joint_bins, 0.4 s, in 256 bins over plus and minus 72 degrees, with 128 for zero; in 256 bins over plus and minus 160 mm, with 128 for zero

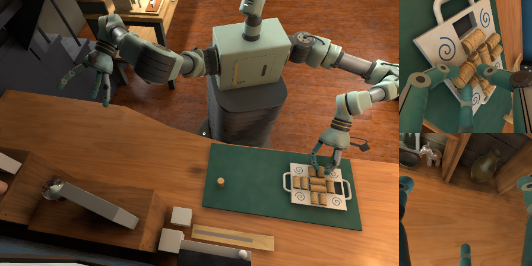R joints 133 18 55 129 50 136 104, 202 -616 268, 69 -53 -49, -61 -79 -2, 142, tips 0 -82 147, 71 41 147, -71 41 147. L joints 86 55 -77 130 -142 79 44, 524 160 51, 63 -36 -69, 72 -9 69, 27, tips 0 26 147, 17 -8 147, -17 -8 147. Torso joints 236. Base. Camera 754 -289 849, -50 3 -87, 16 99 -5

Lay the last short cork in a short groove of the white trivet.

128 128 128 128 128 128 128 255 128 128 128 128 128 128 128 128 128 128 128 128 128 128 128 128 64 128 131 128 134 126 129 122 126 129 128 128 128 128
